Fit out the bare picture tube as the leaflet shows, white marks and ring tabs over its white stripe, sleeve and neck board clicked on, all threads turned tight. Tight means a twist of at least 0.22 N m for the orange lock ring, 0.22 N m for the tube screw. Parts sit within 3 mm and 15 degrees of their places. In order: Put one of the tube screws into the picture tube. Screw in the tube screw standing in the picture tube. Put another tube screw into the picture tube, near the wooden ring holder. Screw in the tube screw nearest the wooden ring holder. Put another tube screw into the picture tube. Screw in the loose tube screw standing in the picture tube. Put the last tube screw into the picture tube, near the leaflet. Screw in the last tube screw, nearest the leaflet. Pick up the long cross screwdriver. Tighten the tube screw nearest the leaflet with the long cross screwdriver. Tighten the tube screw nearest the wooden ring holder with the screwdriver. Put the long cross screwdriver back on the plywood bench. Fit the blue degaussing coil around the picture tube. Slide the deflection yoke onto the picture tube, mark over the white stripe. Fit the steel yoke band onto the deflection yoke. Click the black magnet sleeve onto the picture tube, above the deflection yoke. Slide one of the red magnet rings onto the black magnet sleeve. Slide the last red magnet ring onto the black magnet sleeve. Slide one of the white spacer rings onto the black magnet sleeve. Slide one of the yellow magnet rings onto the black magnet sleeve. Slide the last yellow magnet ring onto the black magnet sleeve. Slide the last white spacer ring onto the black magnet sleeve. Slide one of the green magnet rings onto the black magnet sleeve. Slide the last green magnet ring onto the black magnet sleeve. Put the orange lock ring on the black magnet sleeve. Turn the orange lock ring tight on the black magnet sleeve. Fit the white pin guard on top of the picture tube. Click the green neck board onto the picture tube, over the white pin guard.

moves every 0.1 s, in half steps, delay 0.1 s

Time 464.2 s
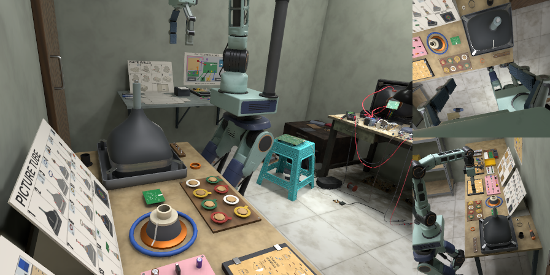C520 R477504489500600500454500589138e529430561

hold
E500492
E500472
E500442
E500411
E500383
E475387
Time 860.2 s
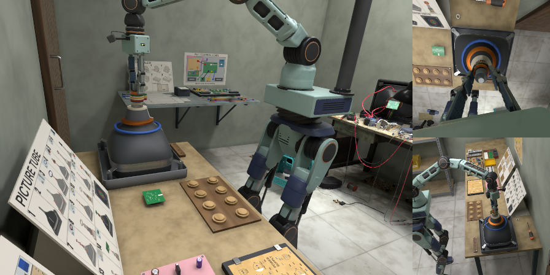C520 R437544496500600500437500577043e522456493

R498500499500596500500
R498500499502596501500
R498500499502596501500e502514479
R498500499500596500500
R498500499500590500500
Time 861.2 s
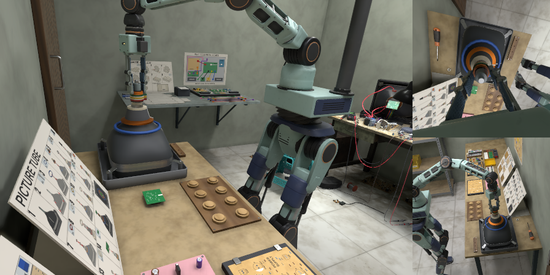C520 R436544496500600500562500578043e522461487

hold
hold
hold
R498500499500502500500
R498500499500512500500
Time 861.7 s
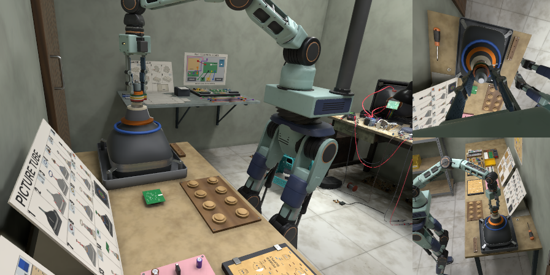C520 R436544496500600500562500578043e523460487

R500500500500522500500
R500500500500526500500
R500498500500526500500
R498498499500526500500
R498498499500528500500
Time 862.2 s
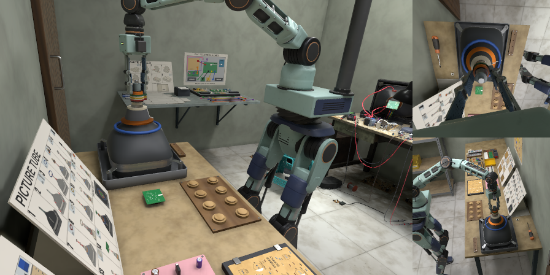C520 R436544496500600500576500565043e523461486

R498498499500528500500
R498498499500526500500e500506491
R498498499500526500500
R498498499500528500500
R498498499500528500500
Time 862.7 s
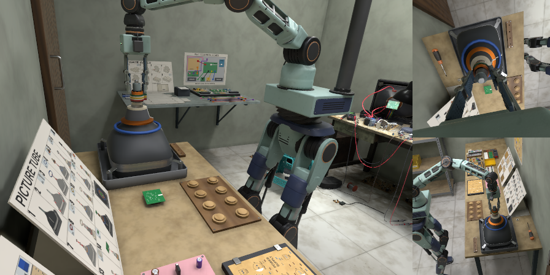C520 R436544496500600500590500544043e522462484

R498498499500526500500
R498498499500528500500
R498498499500528500500
R498498499500528500500
R498498499500528500500
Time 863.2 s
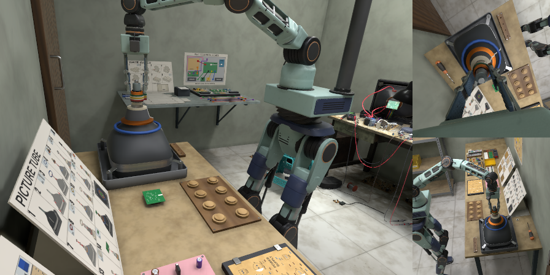C520 R436544496500600500598500519043e523463484

R498498499500526500500
R498498499500526500500
R498498499500528500500
R498498499500528500500
R498498499500522500500
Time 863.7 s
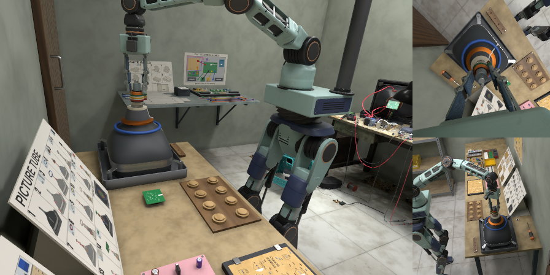C520 R436544496500600500600500493043e523464483

R500500500500496500500
hold
hold
hold
hold
R500500500500498500513
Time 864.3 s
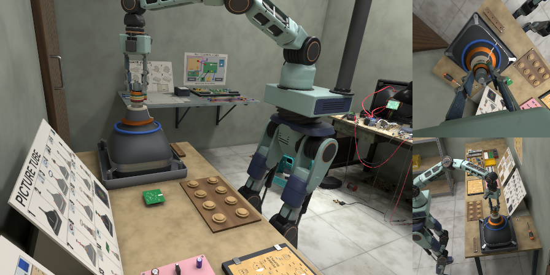C520 R436544496500600500599500489043e523464483

hold
hold
hold
hold
hold
R500482500
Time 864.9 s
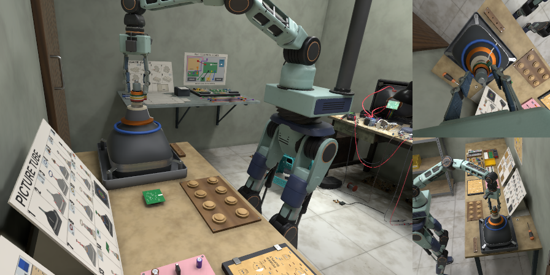C520 R436544496500600500600500490056e523464483

R500462500
R499442502
R502432501
R500428500
R500436500
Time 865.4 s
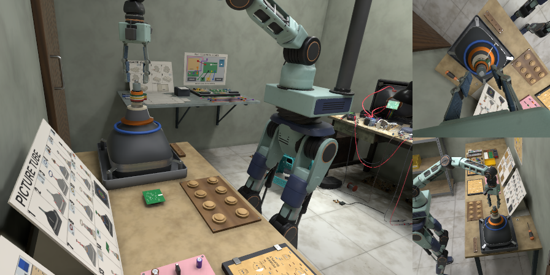C520 R436533496500600500600500490056e524459485

R500456500
R500472500
R500488500
hold
hold
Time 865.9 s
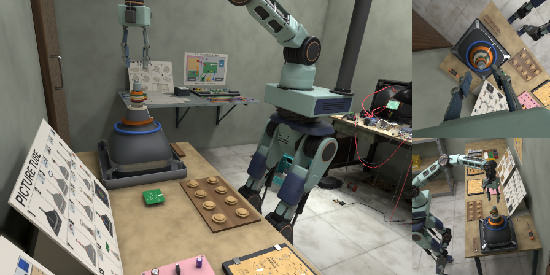C520 R437522496500600500600500490056e524457488

B501500500
B508501500
B521502500
R497502496 B536503500
B548503499
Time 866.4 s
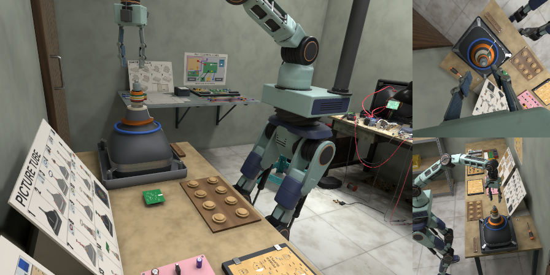C520 R432521493500600500600500490056e520457486

B555504499
B556504500
B553504500
B545503500
B532503499
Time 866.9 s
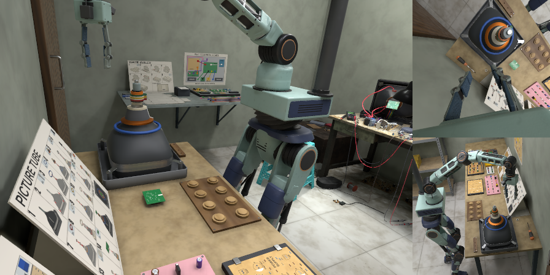C520 R406522477500600500599500490056e496457471

B518502500
hold
hold
hold
hold
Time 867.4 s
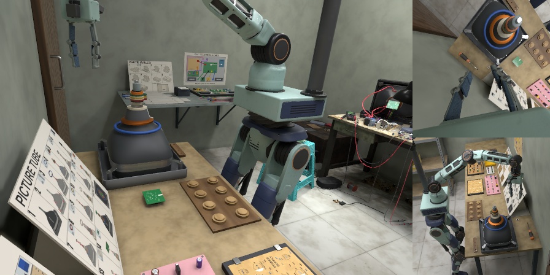C520 R401522474500600500599500490056e488457466

hold
hold
hold
R502522492500492500500
R503546481500484500500
R504570471500478500500
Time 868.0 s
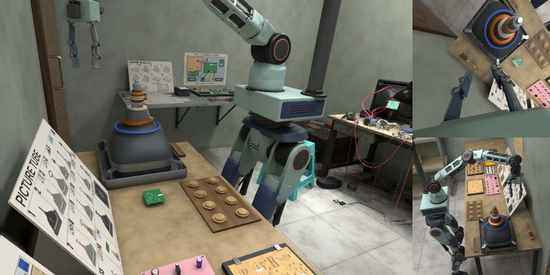C520 R401523474500600500600500492056e488457466

R504586466500472500476
R504594462500470500500
R505596460500468500500
R507596461499468502500e500534469
R507598461499468502500
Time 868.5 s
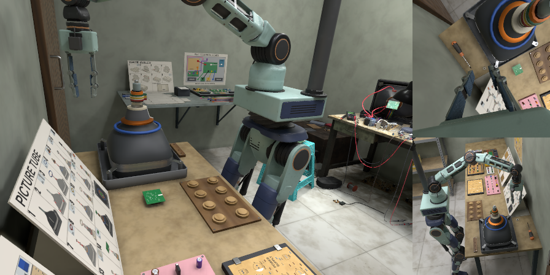C520 R402547464501600500598499519036e488463459

R504596462502468501500
R504594462502468501500
R506596462499468502500
R506594462497470501500
R506598462500468500500
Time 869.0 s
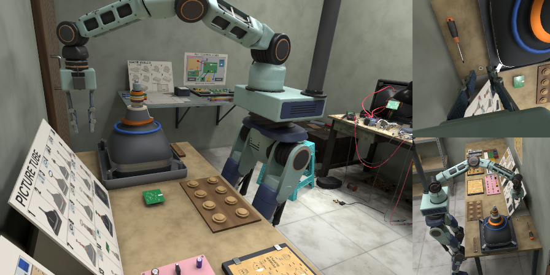C520 R403574453500600500588500548032e486475453

R504596462499468502500
R505592464499470502500
R504584471499472502500e490560493
R503566477499478502500e497548492
R501544485499486502500
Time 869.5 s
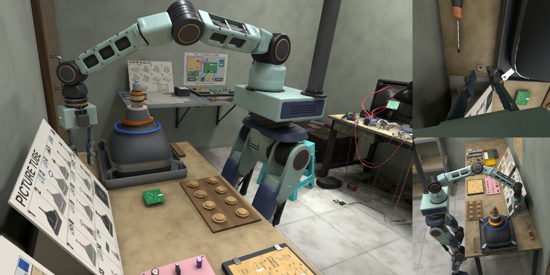C520 R405600443500600501570499571032e483491451

R500520491
R501506498
hold
hold
hold
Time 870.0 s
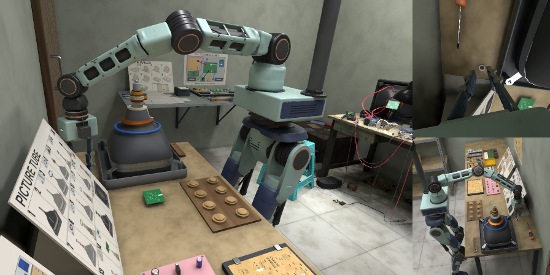C520 R405606441499600500565500576032e483496450

hold
R500516500
R501532503
R503540504
R502538501
R501536498
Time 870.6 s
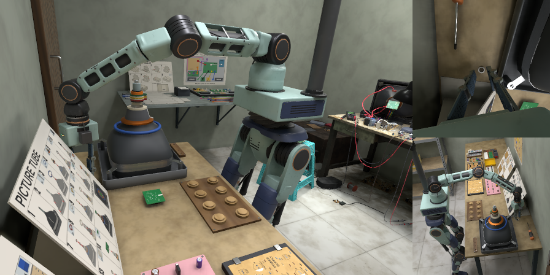C520 R405611442499600500566500576032e482499451

R500528500
R500514500
R499504502500500500500
hold
R500500500500500500477
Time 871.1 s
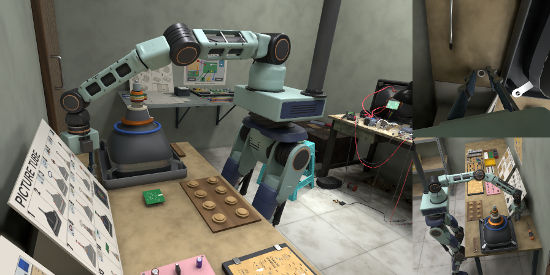C520 R405617441500600500566500576032e481504452

hold
hold
hold
hold
hold
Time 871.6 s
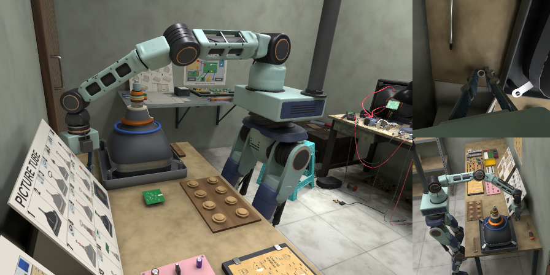C520 R405617441500600500566500576020e481504452

hold
hold
R501478503500496500500
R502454505500490500500
R507430513500480500500
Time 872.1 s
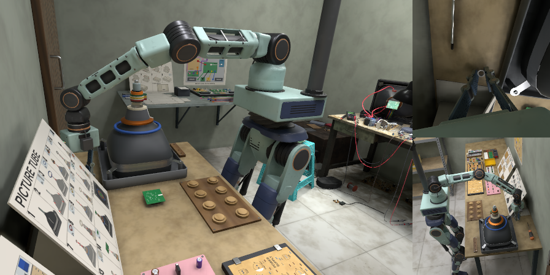C520 R405614442499600500564501577019e482502452

R515418523501474498500
R520410531501470498500e518414496
R522410536501468498500e521418499
R522412540501468498500
R525412544501468498500
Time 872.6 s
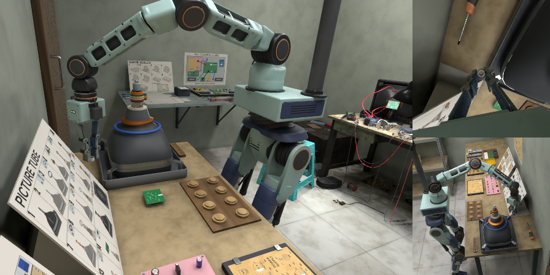C520 R410591450499600499541501591019e486480450

R527414545502470496500
R527414545502470496500
R526416547501468498500
R527416549501468498500
R527416549501468498500
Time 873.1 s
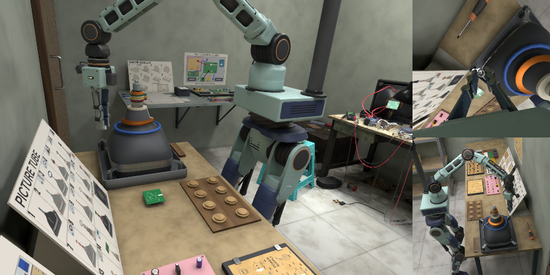C520 R417567462499600499512501599019e493457457

R527416552501468498500e533440528
R529418553501470498500
R527420552501470498500
R528420555503468499500
R530424556501470498500
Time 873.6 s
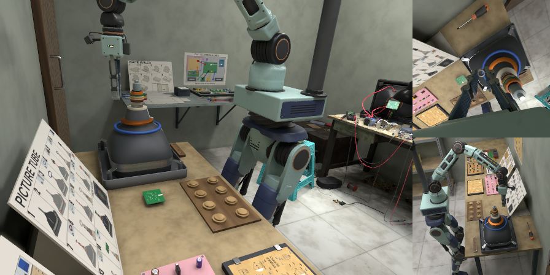C520 R425544476499600499482500598019e503439466

R530428556501470498500
R527440552501472498500
R522466540501480498500
R516490526501488498500
R507500513
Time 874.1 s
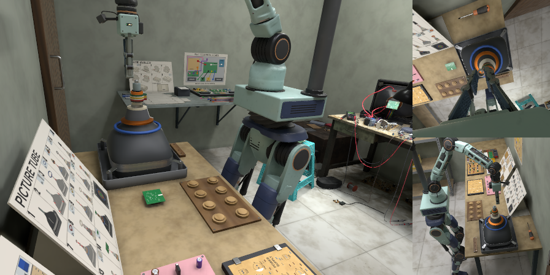C520 R432529489500600500459500591019e513428477

R500500504500498500500
hold
hold
R508502511
R513504522
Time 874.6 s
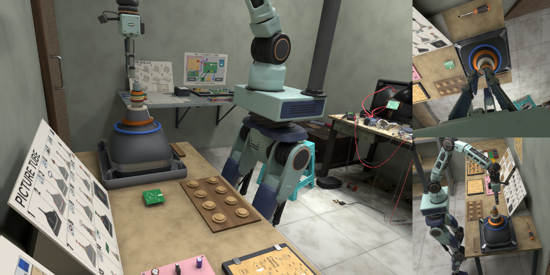C520 R433530491500600500458500591019e513427478

R516506526
R514508521
R508512511
R502512505
R501508503503500499500
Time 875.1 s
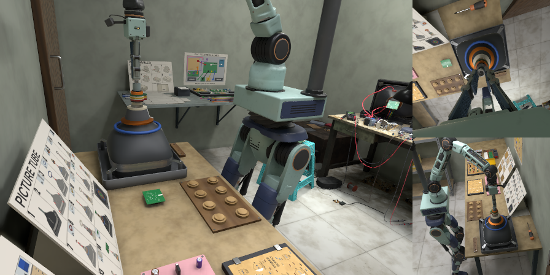C520 R436532496500600500458500591019e515426480

hold
R500502500
hold
R500502500
R500508500
R500516500500500500515
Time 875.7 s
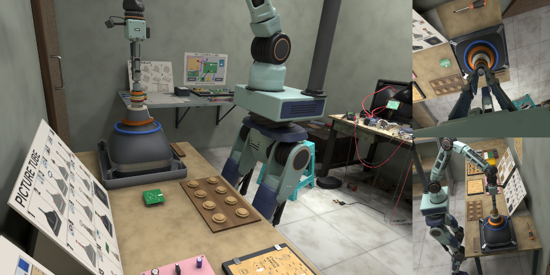C520 R436533496500600501458499591019e514426479

hold
hold
hold
R500500500
hold
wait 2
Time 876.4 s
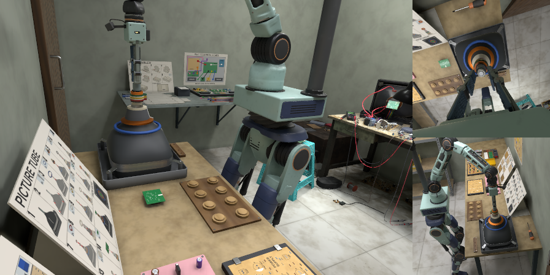C520 R436535496500600501458499591034e513427479

R501478498
R504458493
R515462465e530486493
R529482434e539486484
R537508418500500500500e535490480
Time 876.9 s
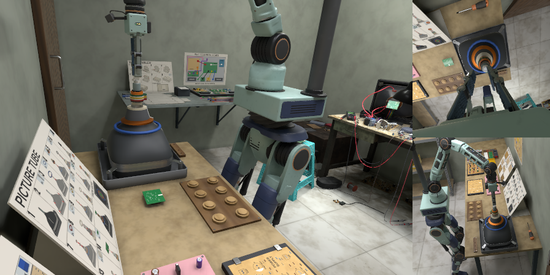C520 R438528491500600500458500591034e518424479

R538530416500500500540
R536546420498500499540
R534554423498500499540
R534560425500500500540
R533564427500500500536
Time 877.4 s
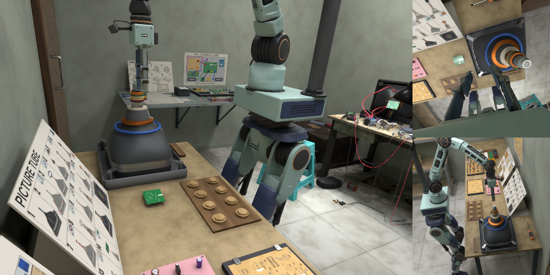C520 R449539468500600500458500591059e524424473

R531566430
R531570435
R530574437
R525576441e489532452
R526580444
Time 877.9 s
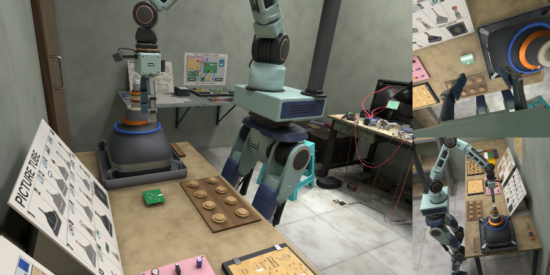C520 R457558450500600500458500591088e522429462

R524584447
R521586455
R518588460
R516592463497502501500
R512592468
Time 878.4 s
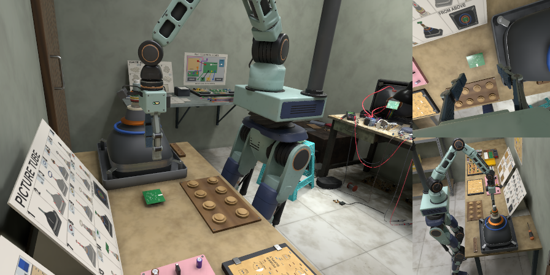C520 R463583437500600501458499591088e517442449

R509590478
R506582488
R504562493
R501538498
R499518497
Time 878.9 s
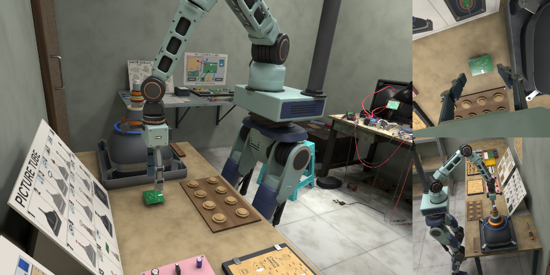C520 R465604432500600500459500591088e507456442

R498506499500500500500
hold
hold
hold
hold
R497514501e496512494
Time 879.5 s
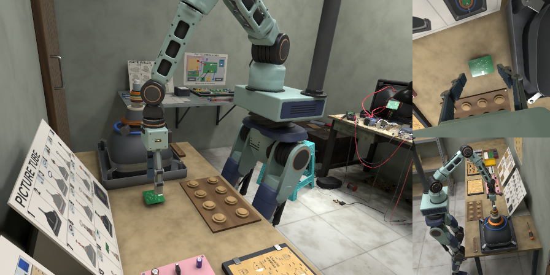C520 R465605432500600500459500591088e506458441

R496530500
R496540500
R497538501
R500534500
R499524497
